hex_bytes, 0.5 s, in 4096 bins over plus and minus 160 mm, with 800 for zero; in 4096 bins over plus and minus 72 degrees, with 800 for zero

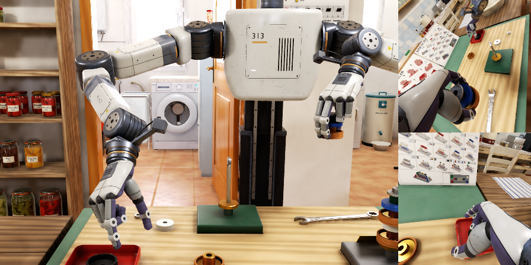R -124 335 717, 36 91 -21, -50 0 -87, 51, tips 15 1 125, 15 92 126, 6 43 74, -10 40 66, -21 39 60. L 311 188 956, 0 100 0, 69 0 72, 51, tips 16 -13 124, 24 -79 126, 6 -79 126, -10 -43 56, -22 -42 51. Base. Camera 423, 0 20 98, 100 0 0

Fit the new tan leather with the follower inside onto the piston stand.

B9E5A09DC8C77FC64E7688008008008008008008008008008008008008008008008008008008008008009EB800800800800800800800800800800800800800800800800800800
